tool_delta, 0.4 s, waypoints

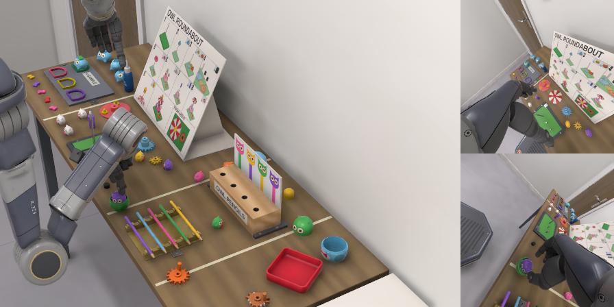R -261 1026 1356, 10 99 3, -49 2 87, 21, tips 15 21 124, 15 72 125, 7 43 74, -10 40 66, -21 39 59. L -266 811 1572, 17 98 -8, 31 -13 -94, 96, tips 15 12 123, 21 -106 124, 4 -106 125, -13 -107 122, -28 -104 102. Camera 1093, 0 57 82, 100 1 0

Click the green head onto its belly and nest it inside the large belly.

R487499486512486541510t500493500i500507500m500500500r500500500l500500500 L499499500
